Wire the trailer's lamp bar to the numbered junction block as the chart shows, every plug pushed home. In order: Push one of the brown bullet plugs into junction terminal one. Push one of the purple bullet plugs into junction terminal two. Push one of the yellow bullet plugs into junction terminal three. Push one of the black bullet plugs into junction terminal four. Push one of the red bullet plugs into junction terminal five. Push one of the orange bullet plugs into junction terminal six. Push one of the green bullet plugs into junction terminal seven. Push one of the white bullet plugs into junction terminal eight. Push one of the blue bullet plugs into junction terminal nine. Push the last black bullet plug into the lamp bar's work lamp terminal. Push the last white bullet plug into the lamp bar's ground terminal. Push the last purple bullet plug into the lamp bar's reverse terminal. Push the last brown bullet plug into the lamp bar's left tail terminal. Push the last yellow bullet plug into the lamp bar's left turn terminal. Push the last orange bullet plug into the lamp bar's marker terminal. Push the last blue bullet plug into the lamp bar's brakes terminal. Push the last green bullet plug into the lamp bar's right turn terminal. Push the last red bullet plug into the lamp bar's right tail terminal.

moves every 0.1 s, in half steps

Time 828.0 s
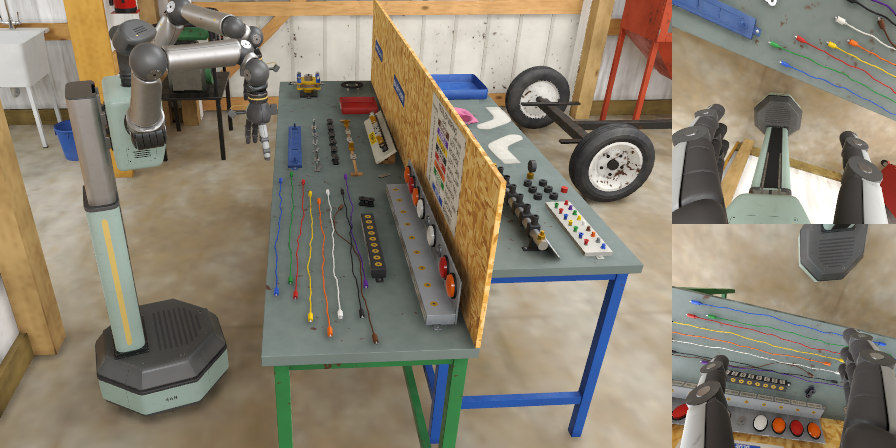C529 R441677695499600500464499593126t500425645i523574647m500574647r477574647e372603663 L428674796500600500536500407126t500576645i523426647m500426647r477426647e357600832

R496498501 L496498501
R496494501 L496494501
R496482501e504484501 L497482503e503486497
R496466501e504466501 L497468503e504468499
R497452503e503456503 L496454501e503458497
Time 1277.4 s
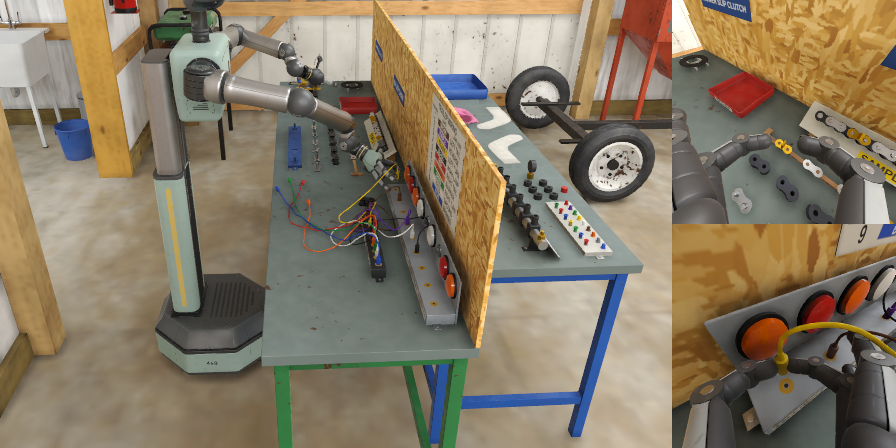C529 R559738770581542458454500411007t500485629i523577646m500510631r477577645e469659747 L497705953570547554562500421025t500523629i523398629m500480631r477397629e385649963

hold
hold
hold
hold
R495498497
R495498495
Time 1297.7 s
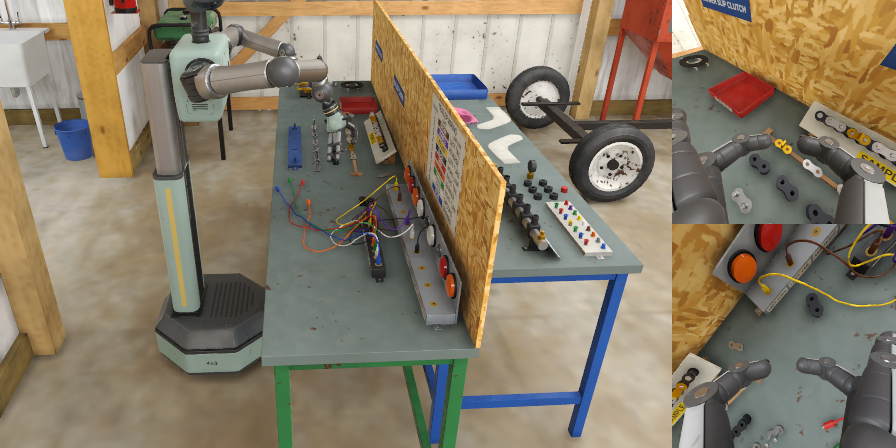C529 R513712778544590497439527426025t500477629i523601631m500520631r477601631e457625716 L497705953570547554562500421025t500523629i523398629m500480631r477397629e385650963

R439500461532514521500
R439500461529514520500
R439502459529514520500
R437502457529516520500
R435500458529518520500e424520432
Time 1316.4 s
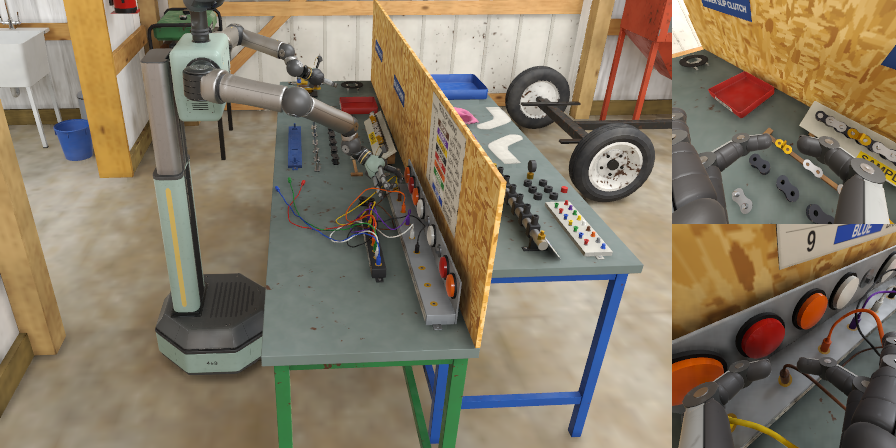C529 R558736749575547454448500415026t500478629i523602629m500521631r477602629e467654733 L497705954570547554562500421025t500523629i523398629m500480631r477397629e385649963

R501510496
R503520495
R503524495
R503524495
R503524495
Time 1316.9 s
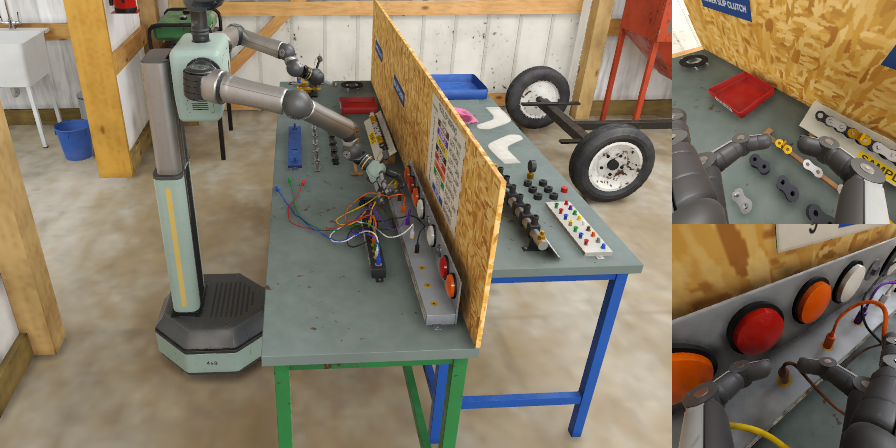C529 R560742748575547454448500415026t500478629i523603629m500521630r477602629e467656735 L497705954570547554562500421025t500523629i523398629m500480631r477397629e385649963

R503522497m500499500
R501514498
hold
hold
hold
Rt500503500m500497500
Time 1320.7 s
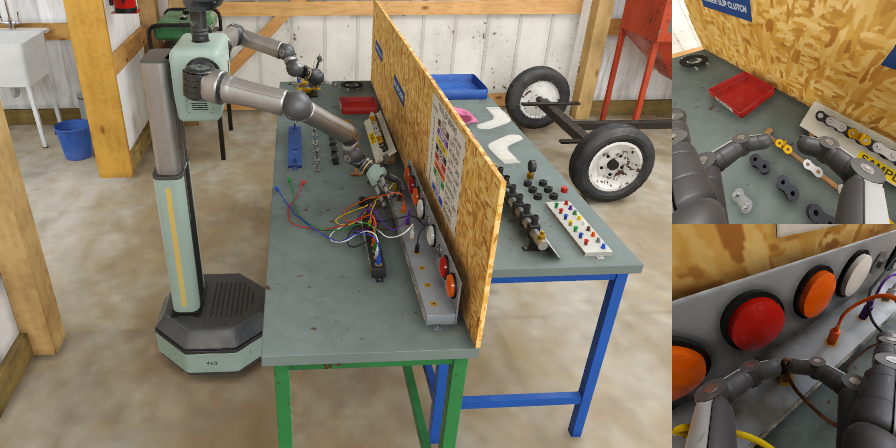C529 R560745748576546454448501415005t500488629i523599632m500511630r477598634e467659736 L497705954570547554562500421025t500523629i523398629m500480631r477397629e385649963

R495516497t500501500i500499501
R495518497i500498502m500497499r500502499
R495520497i500497502m500496499r500501499
Rt500502500i500498501r500499500
Rt500502499i500498502m500494498r500497503
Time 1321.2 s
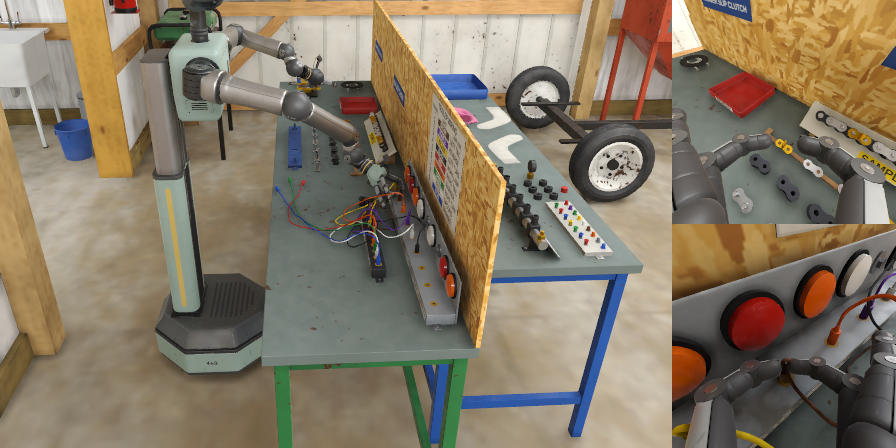C529 R561745748576546454447501415005t500488628i523596634m500511630r477597634e467659737 L496705954570547554562500421025t500523629i523398629m500480631r477397629e385649963

Ri500494504r500494505
Rr500493505
Ri500494504r500495504
Rt500503499i500493504m500494498
Rr500497502
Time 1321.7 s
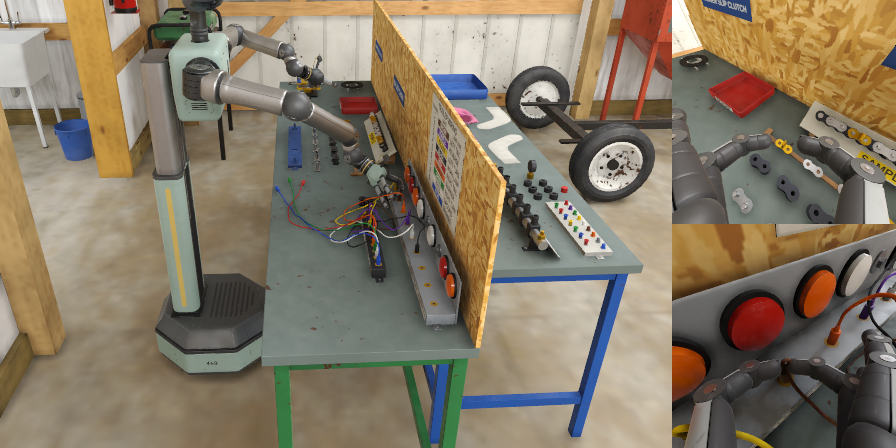C529 R561745748576546454447501415005t500488628i523588640m500511630r477591638e467659736 L497705954570547554562500421025t500523629i523398629m500480631r477397629e385649963

R495514497t500500501i500499500m500497499r500501499
R495510497t500494501i500510494m500504500r500508494
R495506497t500490501i500513491m500509501r500512491
R498502499t500490501i500512491m500510501r500510491
R498500500t500489503m500508501r500505495
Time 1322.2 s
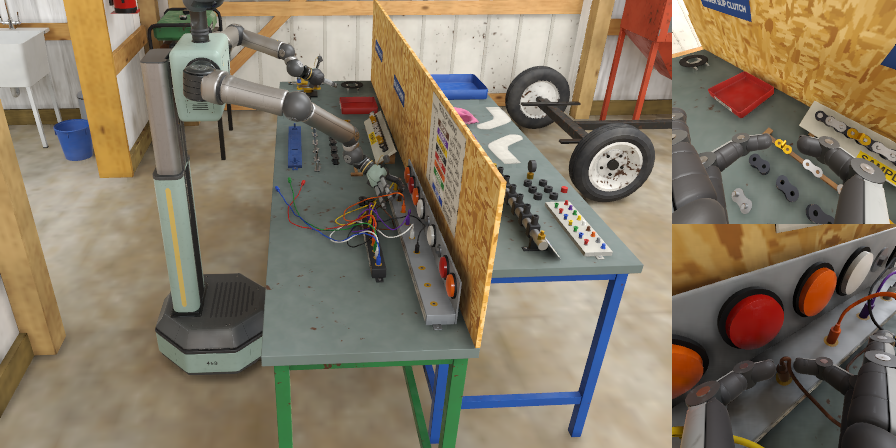C529 R561746747575547454448500415020t500481628i523597634m500519630r477599632e467659736 L497705953570547554562500421025t500523629i523398629m500480631r477397629e385649963

R498496499t500491502i500506495m500503500r500504496
Rm500501500r500502498
R498496499500502500500i500504496
Ri500502498
R498500499t500499500r500502498
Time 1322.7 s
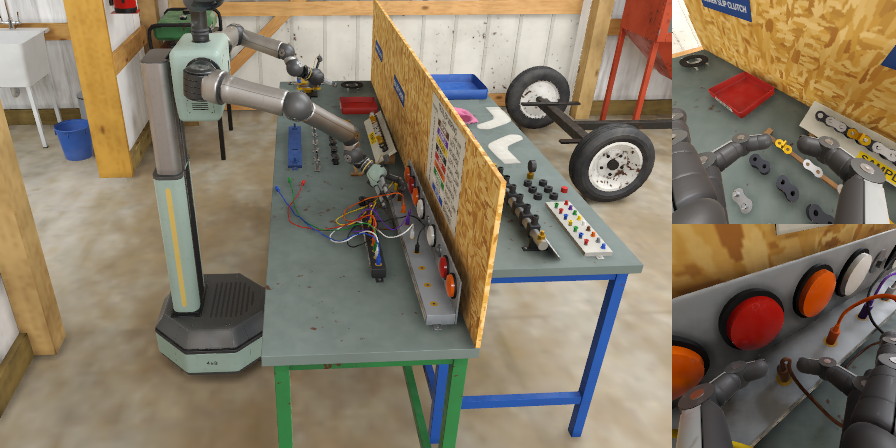C529 R560745747575547453447500415029t500474629i523601630m500521631r477597634e467659736 L497704954570547554562500421025t500523629i523398629m500480631r477397629e385649963

R496496499t500501500
R487472507i500501499
R475448518t500502500r500503498
R463442542503500505500t500502500
R454446564510500514500t500503500r500504497
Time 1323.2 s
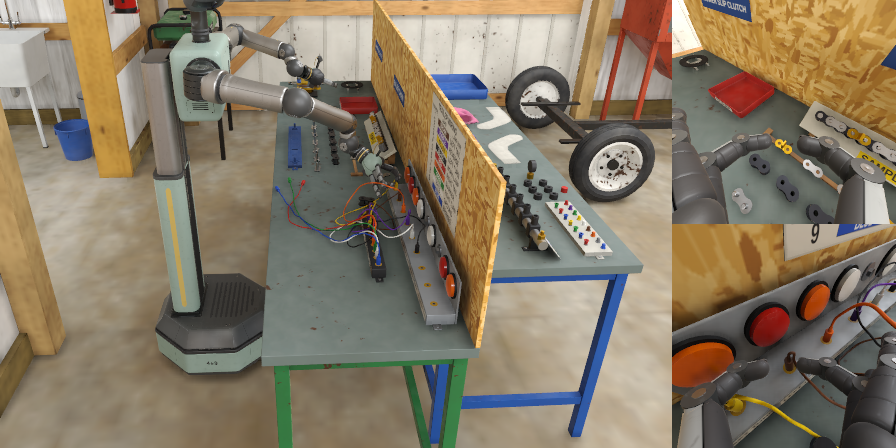C529 R555735755574550455448500415027t500476629i523602629m500521631r477598633e467655734 L497704953570547554562500421025t500523629i523398629m500480631r477397629e385649963

R452454577513500522500r500505496
R457466580517502529500
R460472581518502533500e515468548
R462474583520502532500e516448558
R463474579517502529500e511438563
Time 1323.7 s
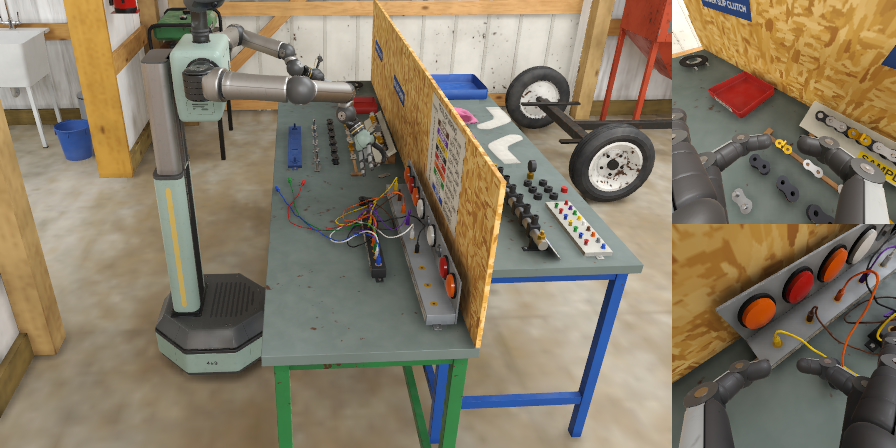C529 R544727777557575465447500415025t500478629i523602629m500521631r477602629e470647742 L497705954570547554562500421025t500523629i523398629m500480631r477397629e385650963

R467476571514502523500e506444562
R479486540507500513500e502470536
R492494510503500505500e501492512
Re501500506
hold
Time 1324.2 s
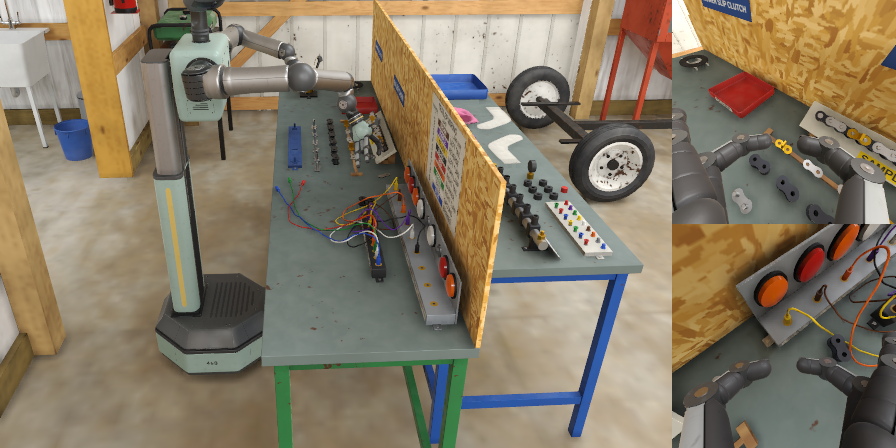C529 R540725785550581469447500415025t500478629i523602629m500521631r477603629e470638750 L497705953570547554562500421025t500523629i523398629m500480631r477397629e385650963

R496498501502500500500
R481486515506500501500e497476503
R463476527511500504500e495456505
R443478544519496502500e491444496
R425490559527494502500e490454484
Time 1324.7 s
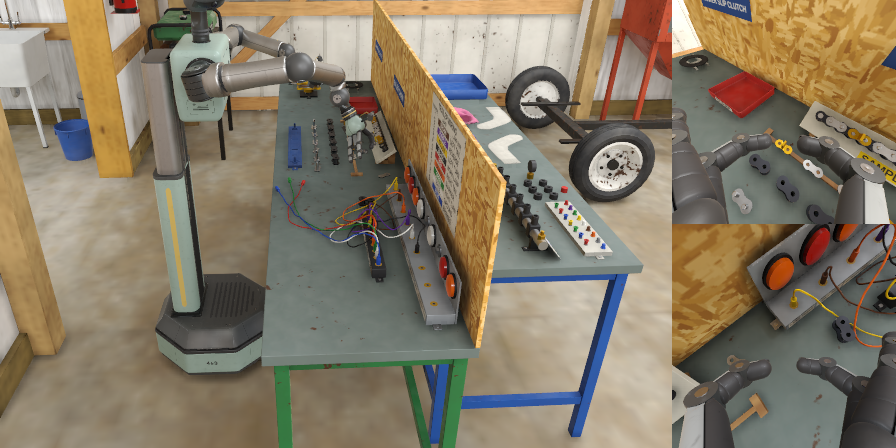C529 R531722793549584479449508414025t500478629i523602629m500521631r477603629e469630749 L497705954570547554562500421025t500523629i523398629m500480631r477397629e385650963

R418500560530496505500e493478477
R419502564530498507500
R421500566531502509500
R421500566530506514500
R421498564530508515500
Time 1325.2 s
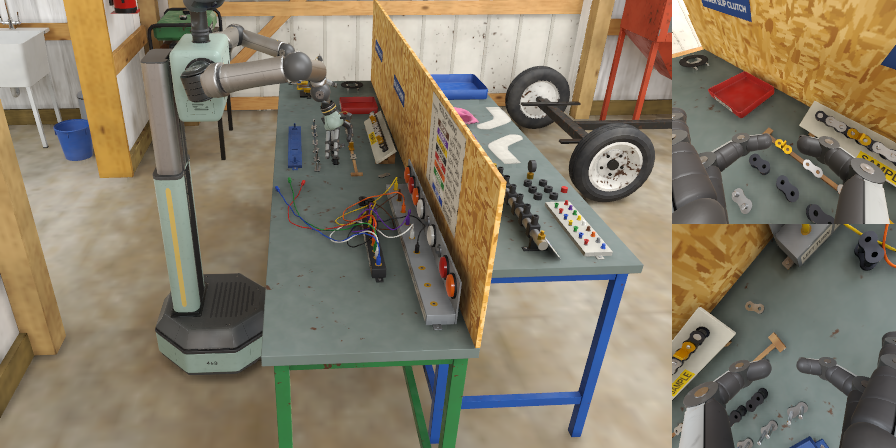C529 R509722812542591503445528421025t500478629i523602629m500521631r477603629e468628744 L497705954570547554562500421025t500523629i523398629m500480631r477397629e385650963

R417500567530510515500
R421500564527512518500
R421500564525512521500
R421500566526512523500
R418500569526512525500e505520513
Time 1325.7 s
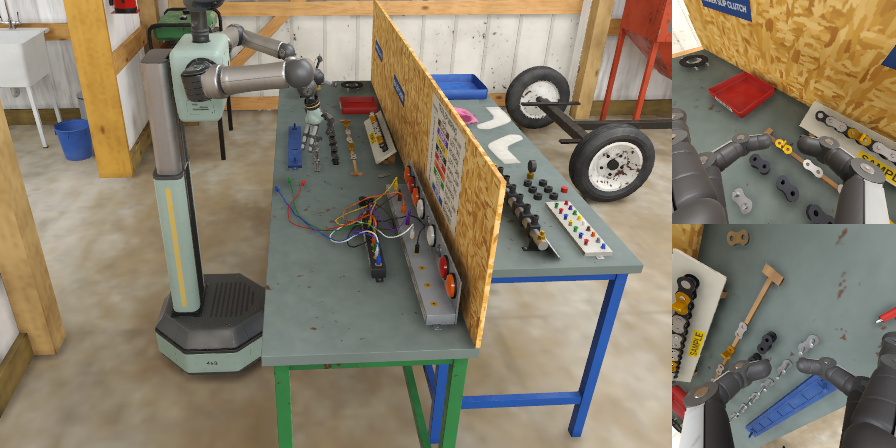C529 R487722831526594522431534436025t500478629i523602629m500521631r477603629e469633744 L497705954570547554562500421025t500523629i523398629m500480631r477397629e385650963

R419500566522512526500
R419500566521512526500
R419500566519512526500e508548525
R421500566517512527500e507548529
R421500566513512530500
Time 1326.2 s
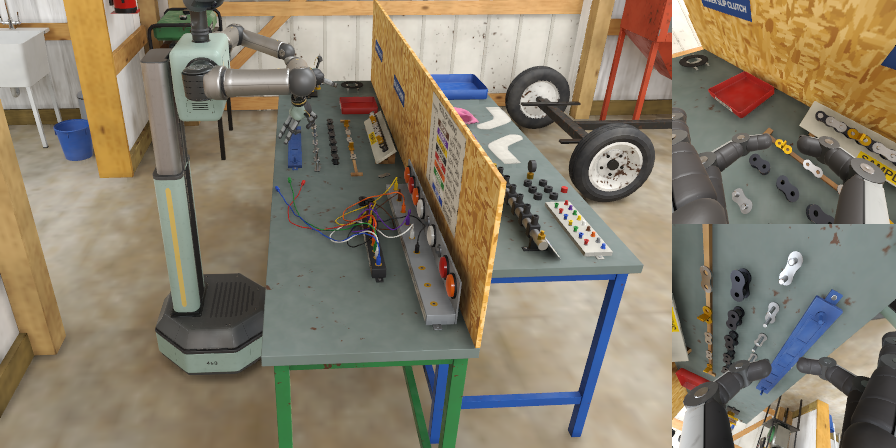C529 R465722850506593536417525450025t500478629i523602629m500521631r477603629e471642751 L497705954570547554562500421025t500523629i523398629m500480631r477397629e385649963

R421500566511512530500
R419500566508512533500
R422502563504512534500
R423512565501514533500
R428526560499516529500
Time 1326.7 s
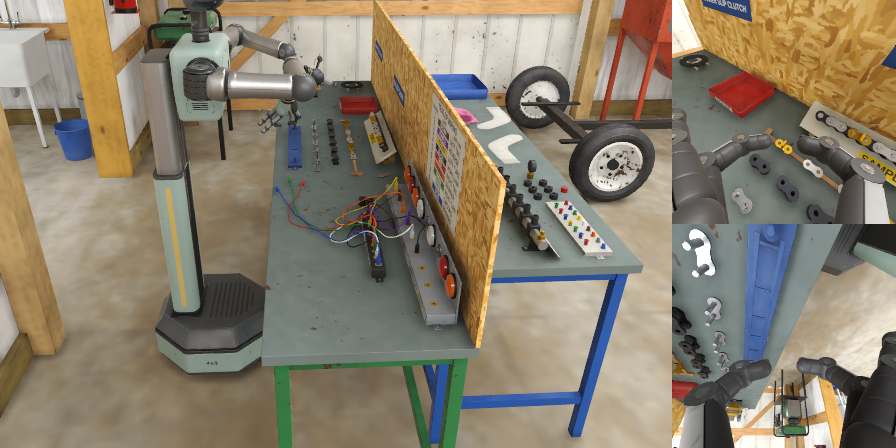C529 R443724869483590541407499462025t500478629i523602629m500521631r477603629e471652766 L497705954570547554562500421025t500523629i523398629m500480631r477397629e385649963

R453550538499514521500
R477566514499512515500
R492548500
R499514496502502501500
hold
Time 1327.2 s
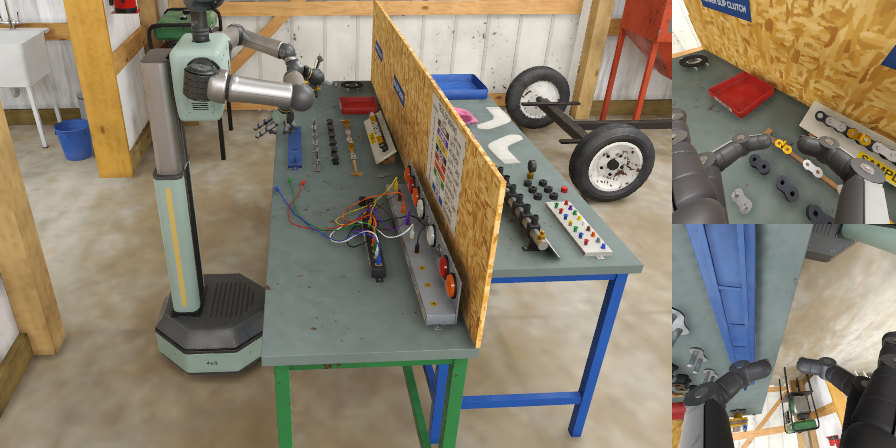C529 R439734873477588542405490469025t500478629i523602629m500521631r477603629e469662771 L497705953570547554562500421025t500523629i523398629m500480631r477397629e385649963

R497498497
hold
B500495500
B500485500
B500473500
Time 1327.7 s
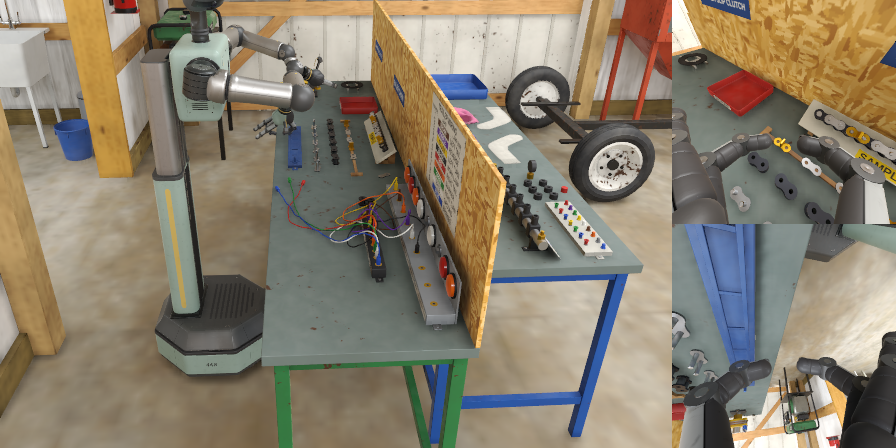C529 R439734870477588541405490469025t500478629i523602629m500521631r477603629e469662767 L497705951570547554562499421025t500523629i523398629m500480631r477397629e386649960

B500463500
B500455500
B499447500
B499440500
B500436500
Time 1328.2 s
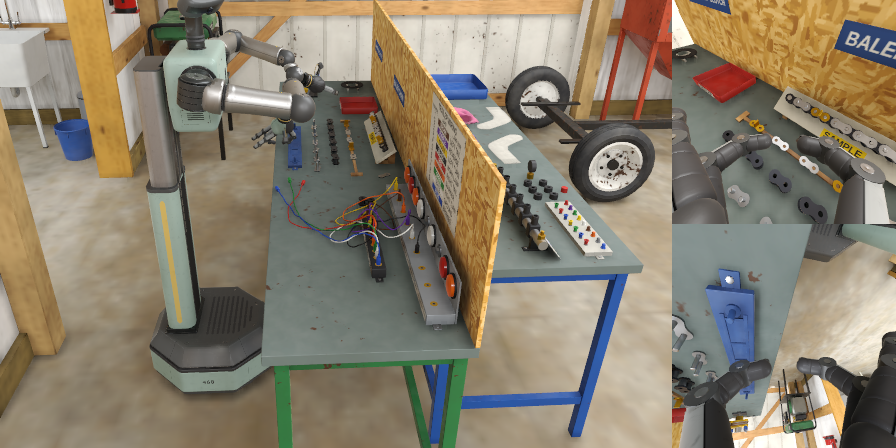C529 R440734841477588542405490469025t500478629i523602629m500521631r477603629e470662741 L498705922570547554562500421025t500523629i523398629m500480631r477397629e387649934

B500435499
B499434499
B499435500
B500438500
B500442500
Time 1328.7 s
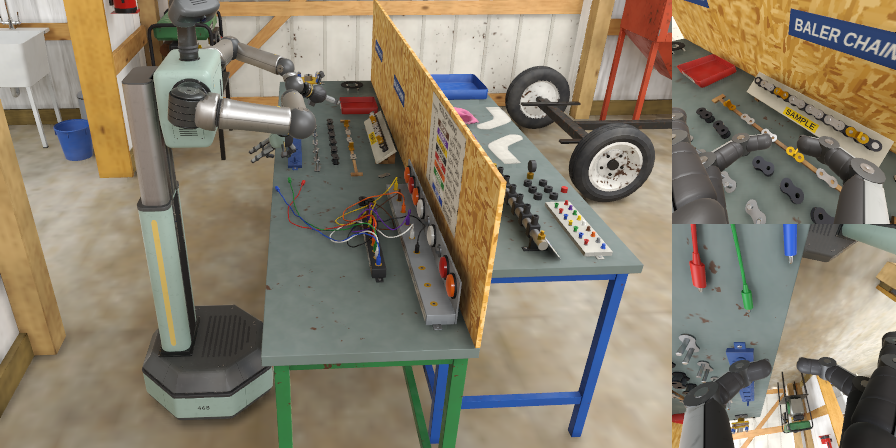C529 R442734805477588542405490469025t500478629i523602629m500521631r477603629e472662706 L500704886570547554562500421025t500523629i523398629m500480631r477397629e388649899

B500447500
B500456500
B500464499
B500475499
B500485500
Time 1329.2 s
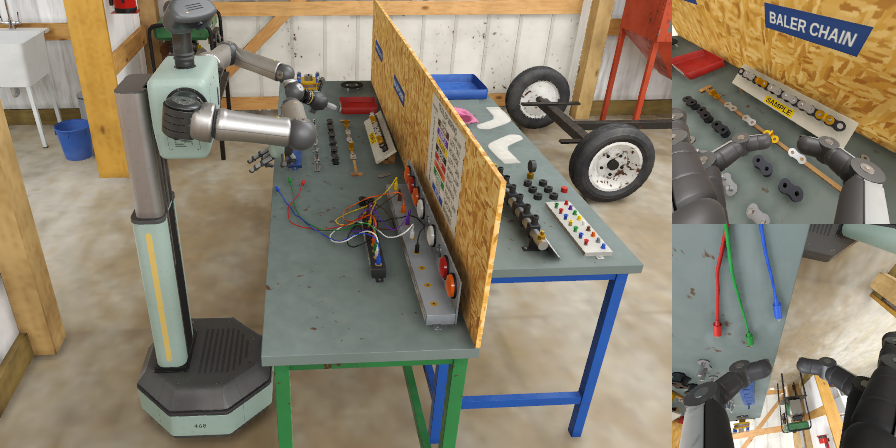C529 R443734784477588542405490469025t500478629i523602629m500521631r477603629e473662683 L501704865570547554562500421025t500523629i523398629m500480631r477397629e390649876

hold
hold
hold
hold
hold
